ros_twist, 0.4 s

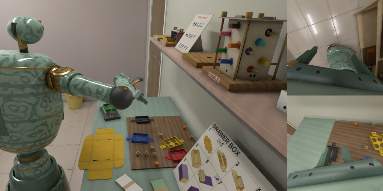R 421 -501 981, 58 -41 -70, -57 -82 0, 36. L 371 179 725, 0 0 -100, 0 -100 0, 110. Base. Camera -586 -897 1482, 85 34 -40, 38 -92 4

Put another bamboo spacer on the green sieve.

right_twist: {linear: {x: -0.090, y: -0.177, z: -0.121}, angular: {x: 0.01, y: 0.00, z: -0.22}}
right_gripper: {position: 0.035}
left_twist: {linear: {x: 0.000, y: 0.000, z: 0.000}, angular: {x: 0.00, y: 0.00, z: 0.00}}
left_gripper: {position: 0.110}
cmd_vel: {linear: {x: 0.000, y: 0.000}, angular: {z: 0.000}}
